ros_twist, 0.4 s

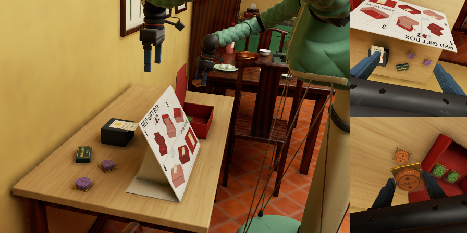R 560 -256 175, 16 13 -98, -61 80 0, 57. L 645 376 408, 0 0 -100, 0 100 0, 110. Base. Camera 341 1454 696, 18 -90 -39, -97 -22 6

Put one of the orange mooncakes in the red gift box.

right_twist: {linear: {x: -0.091, y: 0.189, z: -0.078}, angular: {x: 0.00, y: -0.01, z: -0.78}}
right_gripper: {position: 0.044}
left_twist: {linear: {x: 0.001, y: 0.002, z: -0.001}, angular: {x: 0.00, y: 0.00, z: 0.00}}
left_gripper: {position: 0.110}
cmd_vel: {linear: {x: 0.000, y: 0.000}, angular: {z: 0.000}}
